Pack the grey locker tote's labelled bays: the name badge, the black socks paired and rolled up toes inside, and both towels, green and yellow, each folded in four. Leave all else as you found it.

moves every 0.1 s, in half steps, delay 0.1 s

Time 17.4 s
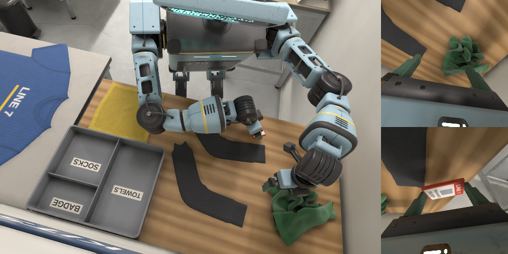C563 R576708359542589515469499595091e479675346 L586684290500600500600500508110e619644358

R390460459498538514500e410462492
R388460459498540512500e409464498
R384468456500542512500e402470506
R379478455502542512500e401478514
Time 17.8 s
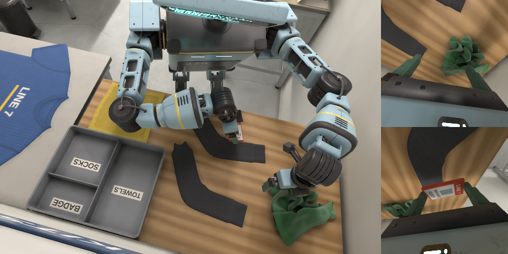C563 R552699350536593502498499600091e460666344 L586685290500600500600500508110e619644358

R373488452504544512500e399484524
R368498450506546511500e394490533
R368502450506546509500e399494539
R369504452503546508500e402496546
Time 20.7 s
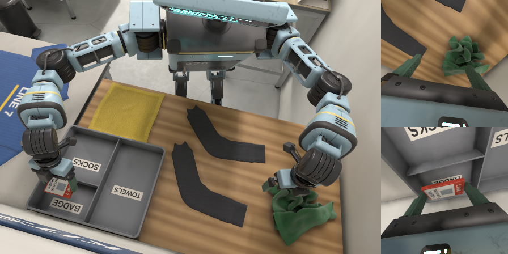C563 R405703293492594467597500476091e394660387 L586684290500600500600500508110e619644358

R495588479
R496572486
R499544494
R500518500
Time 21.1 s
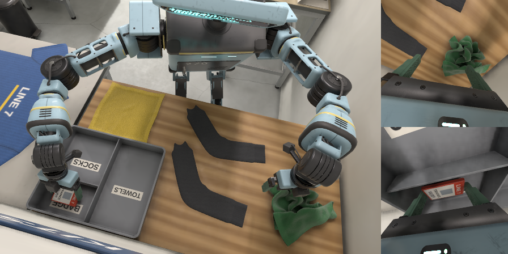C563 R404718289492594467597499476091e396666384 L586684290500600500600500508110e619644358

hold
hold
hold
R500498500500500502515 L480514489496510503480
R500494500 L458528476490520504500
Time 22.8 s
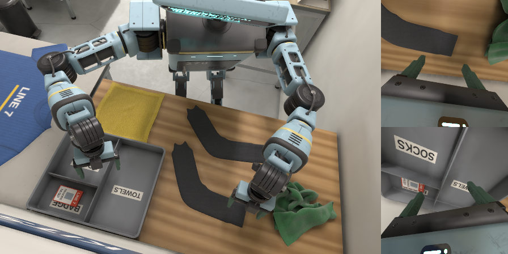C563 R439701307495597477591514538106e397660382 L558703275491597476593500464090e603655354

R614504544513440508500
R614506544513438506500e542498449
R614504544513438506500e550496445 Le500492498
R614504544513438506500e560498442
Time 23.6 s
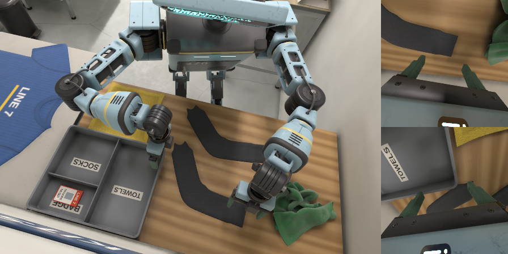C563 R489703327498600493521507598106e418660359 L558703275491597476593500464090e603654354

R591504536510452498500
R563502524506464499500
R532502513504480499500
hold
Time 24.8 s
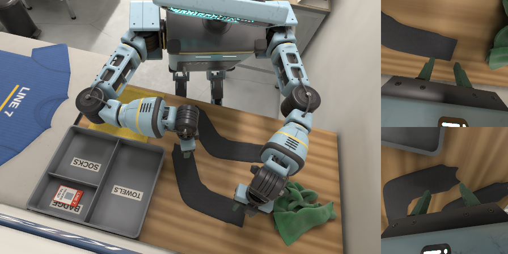C563 R508709335500600500480500598069e432666351 L558708275492598479594500465047e599658353

R492556499498498500500e487526510 L504560499506498497500
R498538500e497518505 L502542500
R500524500 L500528502
R500512500
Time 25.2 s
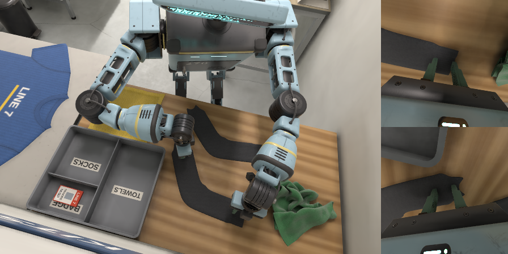C563 R505723335500600500478500598034e430671353 L559723275496599487595500468034e592664353

L500512500
hold
hold
R500512500502500500490 L500512500502500502490
R500512500502500500490 L500512500502500502490
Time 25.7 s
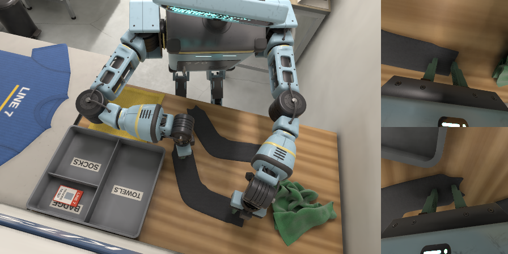C563 R505723335500600499478501598034e430671353 L559724276496599486595499468034e593664353

R500512500500500500490 L500512500502500500490
R500512500500500500490 L498512500500500500490
R500512500502500500490 L498512500500500502490
R500512498502500502492 L500512500502500502492
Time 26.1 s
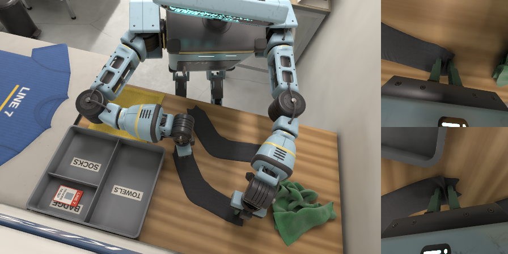C563 R505723335500600499478501598015e430671353 L560724276496599486595499468015e592664353

R498512498502500502493 L498512500502500500493
R498512500500500500495 L498512500500500500495
R498512500500500500500
hold
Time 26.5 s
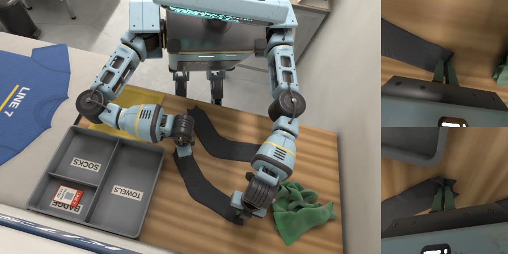C563 R505723335501600499478501598003e430671353 L560724276496599486595499468006e593664353

R498512500502500502500
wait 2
R500512498 L498512500
hold
R502512498 L496512503
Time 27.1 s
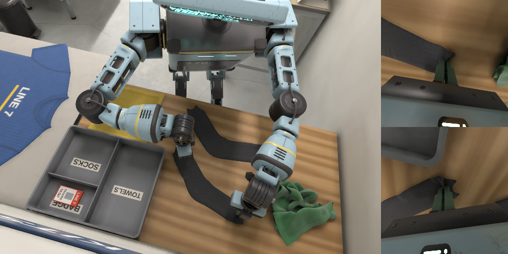C563 R505723335500600499478501597003e430671353 L559724276496599486595499468004e593664353

L496510503
R503510495 L496510503
R504498497 L499496508
R507476503502498500500 L503474516502498500500
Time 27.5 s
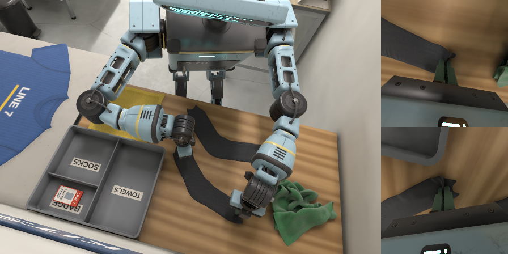C563 R506723335500600500478500597003e430671353 L559724277496599486595499468004e593664353

R513450516500496500500 L509450529502496500500
R518436534500494500500 L518436550504494499500
R518440550500494500500 L529440570506492499500e592466516
R522452561500492500500 L536454587508490499500e597470521
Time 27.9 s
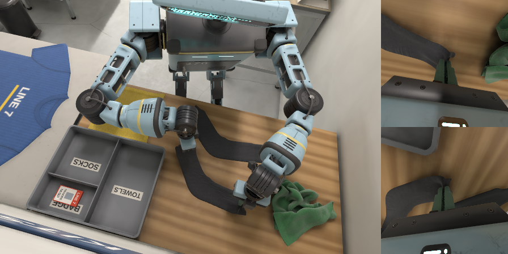C563 R508713340500600500475500597003e432668352 L561713285497599488596500471004e605660354

R526468571502488500500e520480489 L542468597508490499500
R527486579502488500500 L547486604508488499500
R525502583502488500500 L548502610510488498500
R525514581502488502500 L546514610510488498500
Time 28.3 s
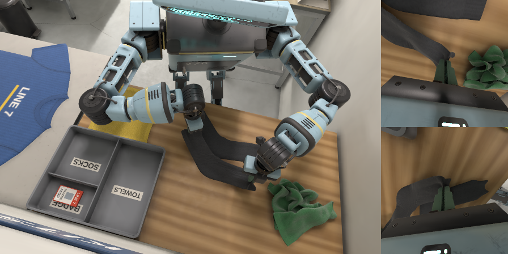C563 R513707353500600500468501595003e436664349 L569708303498600491598500478004e626656360

R525524577500488502500 L545524602508488499500e574510545
R523534569500488500500 L541536593508490499500e564512544
R520540562502490500500 L536542583508490499500e553518540
R516544550502492500500 L529546568506492499500e542518534
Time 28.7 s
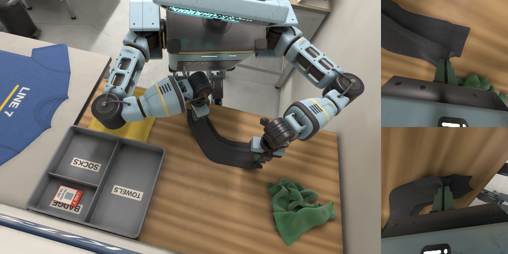C563 R518713371500600500459500591003e445667347 L579713327499600497599500487004e643659370

R512542539500494500500 L522542551504494499500e531520527
R508530525500496500500 L513530532504496499500e517518518
R504520514 L507520519e510512511
L503510508e505500503
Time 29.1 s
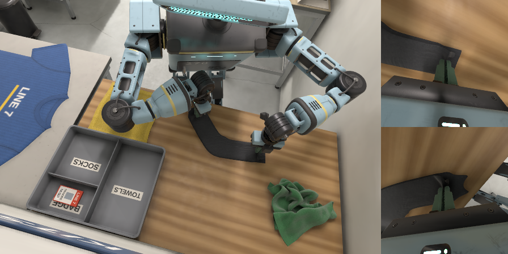C563 R521720379500600500456500590003e451673346 L584721337500600500600500490004e650663375

R500502502 Le502498502
R500500500500498500500 L500500500500498500500
hold
hold
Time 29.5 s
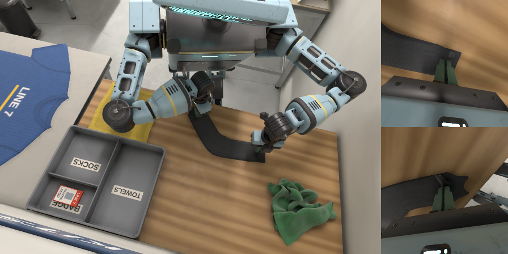C563 R521721379500600500455500589003e451673346 L584722337500600500600500491004e650663376

R500500500
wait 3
R497504505500500500540 L503504495500500500540
R493508509500500500540 L507508491
R491510508500500500539 L509508491
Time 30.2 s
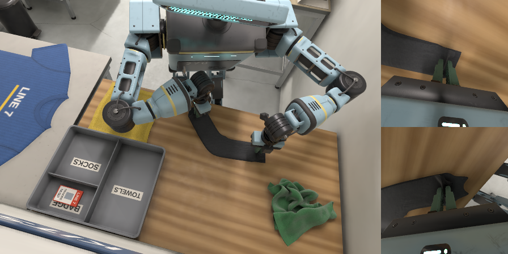C563 R520722380500600500455500589015e451674346 L584723337500600500600500491016e650663376

R493510505 L507506495
R496510503 L504504497
R500512500
hold
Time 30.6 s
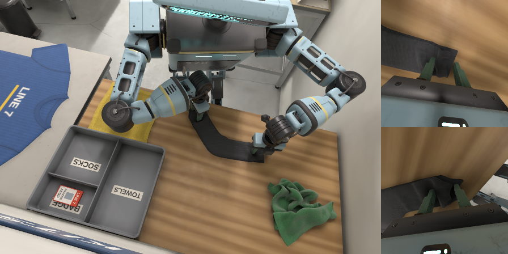C563 R519723381500600499455501589046e450675347 L585723336500600500600500491044e650664376

hold
hold
R500510500502500502490 L500502500500500500536
R500510500502500502490
R498510502502500502490
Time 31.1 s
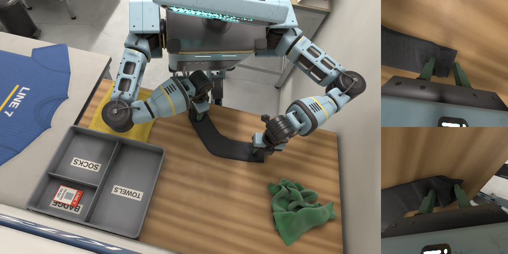C563 R520723380500600499455501589042e450675347 L585723336500600500600500491052e650664376

R498510502504500501490
R499510504504500501490
R497510505502500502490
R497512505502500502490
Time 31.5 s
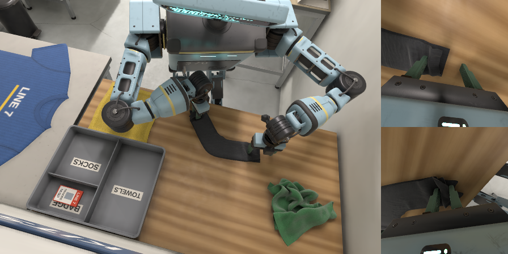C563 R520723380501600499455501589023e450675347 L585723336500600500600500491079e651664376

R498512502504500501491
R498510502504500501493
R497512505502500502495
hold
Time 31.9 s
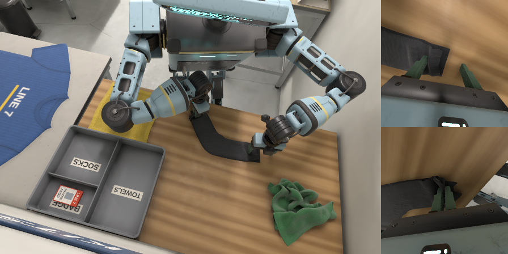C563 R520723380501600499455501589006e450675347 L585723336500600500600500491079e650664377

hold
R498512502
L500502498500502500500
R498512502502500502490 L500502498500504500500
L500502500500506498500
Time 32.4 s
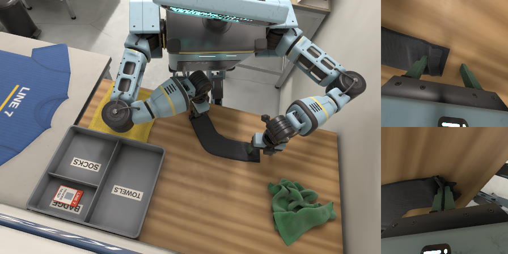C563 R520723380501600499455501589004e450675347 L585723336499600500600501491079e650664377

R498510502 L500494500500508498500
L500480498500510500500
R500498498 L491462495499504506500
R501476492 L477444494496494515500
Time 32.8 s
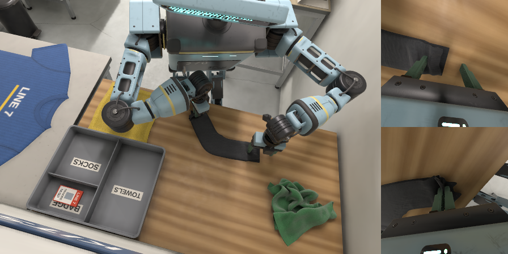C563 R520723380501600499455501590004e450675347 L585722336500600500599500485080e650663376

R503448481 L454440491495476529500
R508422472 L431446487495454547500e514500514
R513406457 L418448483502436562500e519510519
R516400439500502500500e495408495 L416440479509428571500
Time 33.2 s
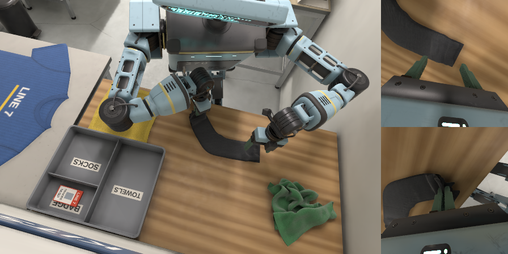C563 R520713377500600500455500590004e450668346 L576710334479598495598522502080e652661378

R520396420500506500500e496400501 L420430480516426576500
R523392405500506500500e499410504 L428414483523424581500
R524392399500506500500 L441404487530428584500
R526392399500506500500e516404514 L456392489534436586500
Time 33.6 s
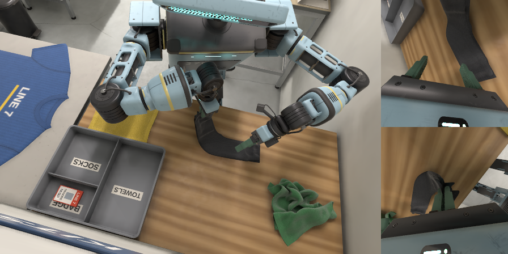C563 R524690360500600500458500591004e450649345 L559694330436574480557563553080e657665383

R525396401500506500500e523404517 L468388493536446585500
R524400407498506498500e530410522 L482388499537456581500
R520408412498506500500e543432517 L486394500537466577500
R519412416498506500500e553450514 L475410496533480570500
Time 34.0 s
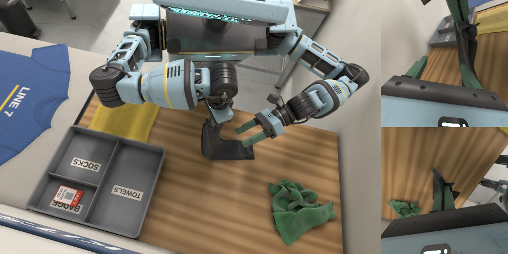C563 R529670342500600501461499592004e455630349 L552674328415539464496562578080e662668390

R517426428498506500500 L456430489527492556500
R509456456 L427466477520504533500
R503484481 L415492473513510516500
L426504479507510507500
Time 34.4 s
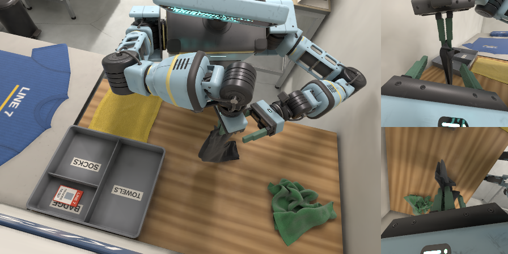C563 R534652325500600500465500594004e465622351 L542656326408506460464531588080e657671385

R500502498 L452506490504506501500
L479504497
hold
L500500500
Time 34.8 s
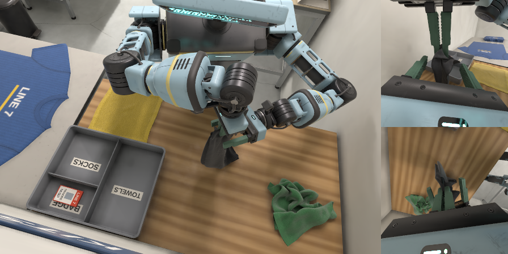C563 R534651324500600500465500594004e466622351 L531657323406505465468526591080e648673376

L500500500
R500500500
hold
hold
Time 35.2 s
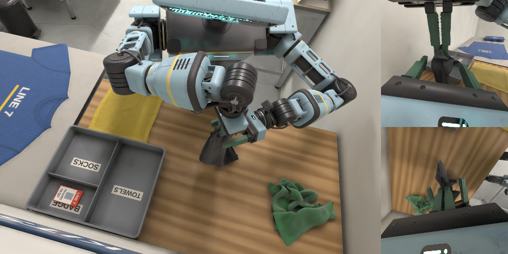C563 R534651324500600500465500594004e466622351 L531657323406505465468526591080e648673376

hold
hold
L500500500500502500460
R500502500 L500500500498502500460
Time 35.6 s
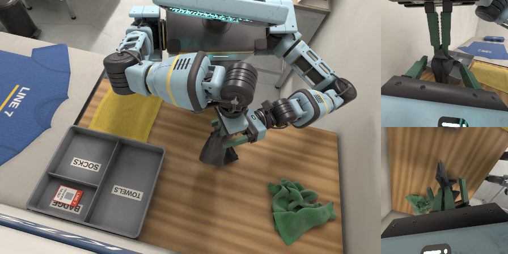C563 R534651324500600500465500594004e466622351 L531657323406505465468526591080e648673376

L500500500498500500460
R500502500 L500500500498500500460
R500502500 L500500500498500498460
L500500500498500498466
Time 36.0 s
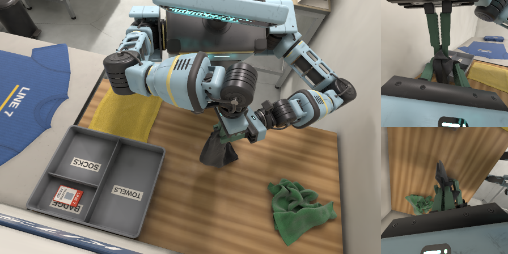C563 R534652324500600500465500594004e466622351 L531657323406505466468527591034e648673376

R500502500
hold
hold
hold
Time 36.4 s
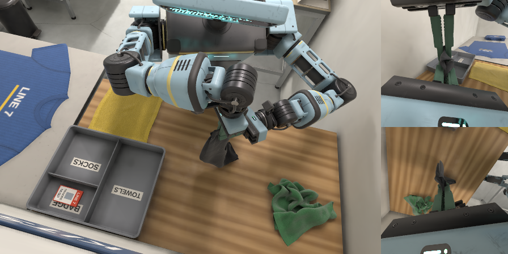C563 R534652325499600501465499594004e466623351 L531657322406505465468528590005e648673376

hold
R501498494498502498540 L497500507489502498500
R499496494498502498540 L497500507478502491500
R493484495498500500540 L498500502459500484500
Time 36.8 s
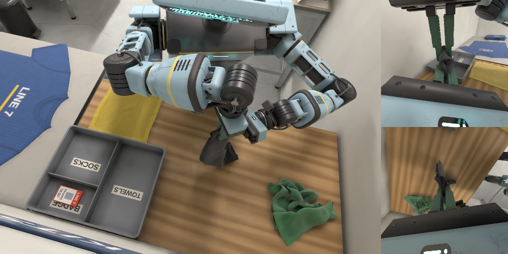C563 R534652325500600501465499594007e466623351 L531657322406505465468529590005e648673376

R483468495500500500540 L500500498440498479500e502488500
R470448489500500500540 L502500498418498471500
R459436486500500500540 L502500498403498461500
R470452491500500500533e492472515 L500500498396496456500e504482501
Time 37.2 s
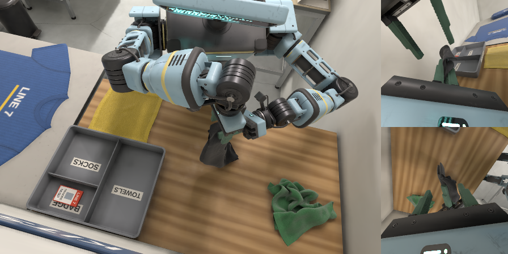C563 R531647323500600500466500594064e465620352 L531657323407504463474563573005e649671376

R487478496e494478513 L500498498393496454500
R496494499 L502498498393496452500
L502500498395498452500
L502500498397500450500
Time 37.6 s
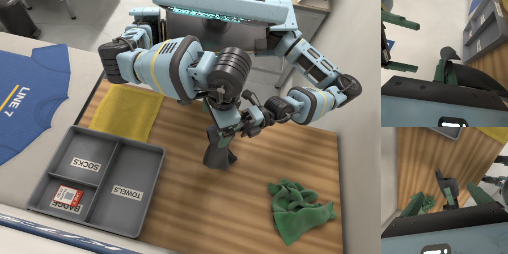C563 R526639321500600500466500594105e464616354 L531657322410503457506600494005e650668376

L500500498398502445500
L500500498398502445500
L502500498398504445500
L502502500398504443500
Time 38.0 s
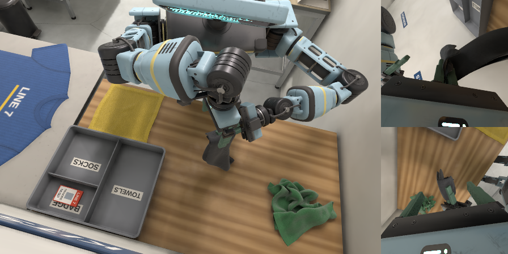C563 R526639321500600500466500594105e464616354 L531657322411504455538558428005e651661376

L500500500398504443500
L498500500398506445500
L500498500398506447500e498462502
L500498500396506448500
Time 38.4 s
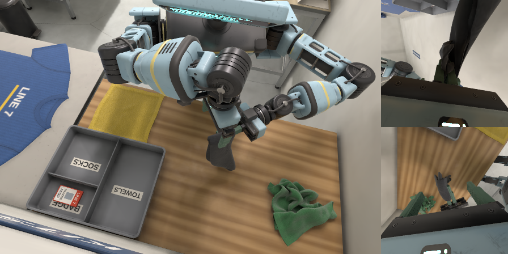C563 R526639321500600500466500594105e464616354 L531657322411506455543475413005e651652377

L500498500395506450500
L500500500395506452500
L500498500395504452500
L500496500395504452500
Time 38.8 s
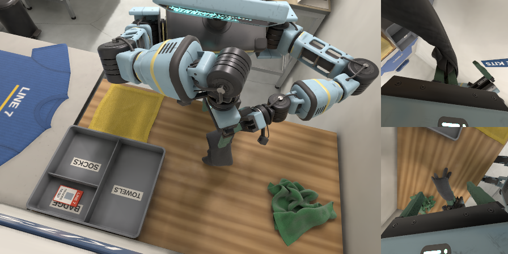C563 R526639321500600500466500594105e463615354 L531657322411504455516410460005e651649377

L500496500395504452500
L500498500395502452500
L498500500395502450500
L498500502394504448500e494470501
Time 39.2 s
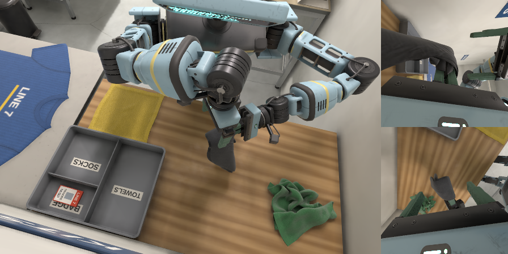C563 R526639321500600500466500594105e463615354 L531656322410501456486405527005e650647377

L500498502396504448500
L500498502397504450500
L498500502395504450500e488458502
L498502502395504450500
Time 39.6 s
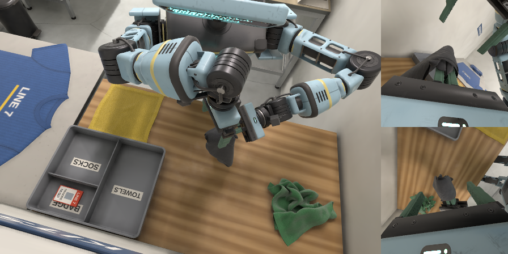C563 R526639321500600500466500594105e464616354 L531656322409501458459473587005e649640377

L498500500395506452500e484454503
L498500502395508452500
L498500502393512454500
L499500504392514457500
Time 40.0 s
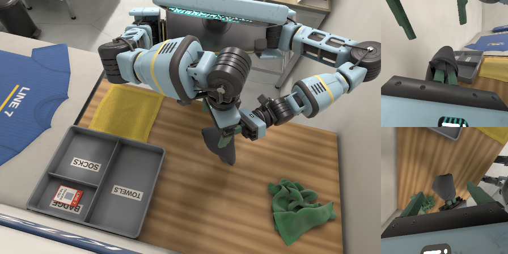C563 R526639321500600500466500594105e464616355 L531657323408502461466547582005e646631378

L499502504392516459500
L499500504392516461500
L499500504391516463500
L499500504389516465500
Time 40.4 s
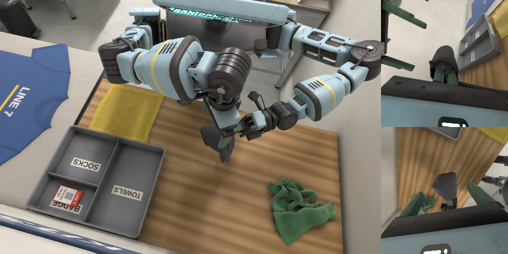C563 R526639321500600500466500594105e464616354 L531657323405504469497598521005e646630378

L499502504387516467500
L498502502387512467500
L500502500390508469500e506516499
L500502500394506468500
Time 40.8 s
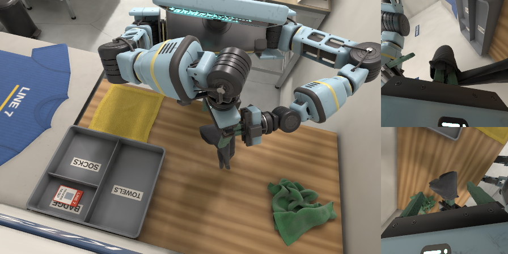C563 R526639321500600500466500594105e464616354 L530657324403506477521571433005e646633377

L500502500396506470500
L500500500396508468500
L502502500393510466500
L500502500404510471500e500494502
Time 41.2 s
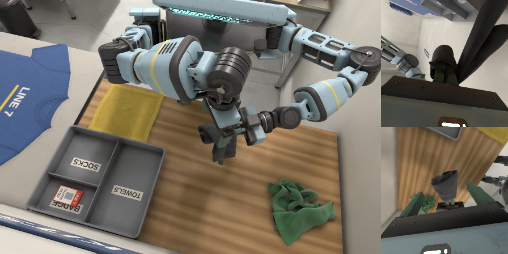C563 R526639321500600500466500594105e464616355 L530657324404511476524497403005e647636377

L500502500424510478500
L500500502455506485500
L500500500483502495500
hold
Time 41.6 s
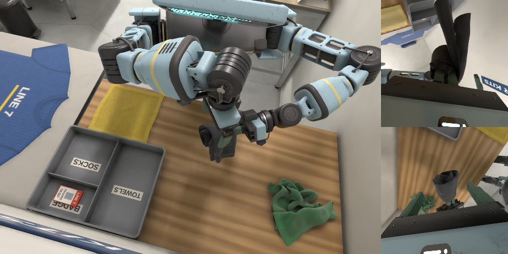C563 R526639321500600500466500594105e464616354 L531658324404514475512442419005e647635377

hold
hold
hold
hold
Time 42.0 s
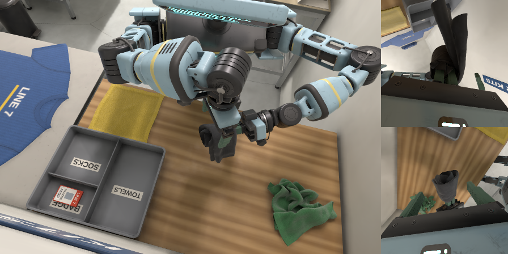C563 R526639321500600500466500594105e464616354 L530657323404514475512441420005e647636377

hold
hold
hold
hold
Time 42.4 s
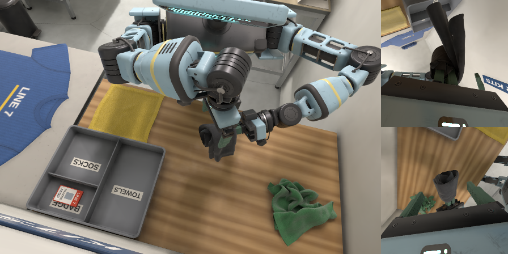C563 R526639321500600500466500594105e464616354 L530657324404514475512441420005e647635377

hold
hold
hold
hold
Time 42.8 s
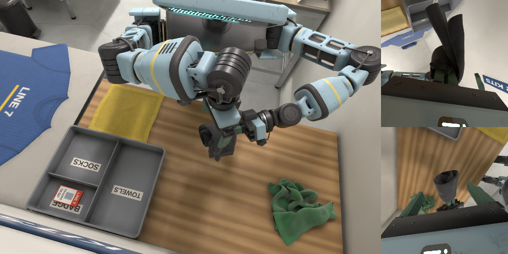C563 R526639321500600500466500594105e464616354 L530657324404514475512441420005e647635377

hold
hold
hold
hold
